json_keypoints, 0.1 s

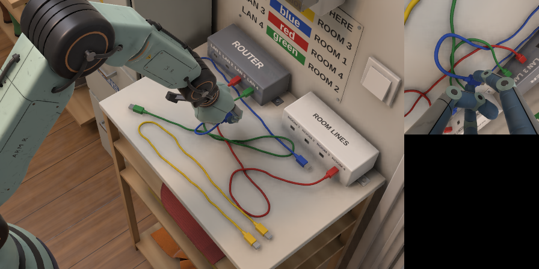R 542 162 65, 38 15 -91, 85 33 41, 21, tips 0 28 103, 13 4 148, -13 4 147. Base. Camera 156 -559 1149, 24 53 -82, 91 -42 0
{"arm": {"points": [495.9, 143.8, 174.0, 524.4, 155.4, 56.2, 559.1, 169.2, 73.1], "thumb": [0.0, 28.2, 102.5], "index": [13.2, 3.8, 147.9], "middle": [-12.9, 3.9, 147.5]}, "base": [0.0, 0.0, 0.000]}

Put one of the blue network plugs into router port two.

{"arm": {"points": [490.7, 193.1, 173.0, 523.8, 211.0, 58.2, 544.8, 222.2, 69.1], "thumb": [0.0, 28.1, 102.3], "index": [1.6, 1.7, 143.1], "middle": [-1.5, 2.4, 142.9]}}
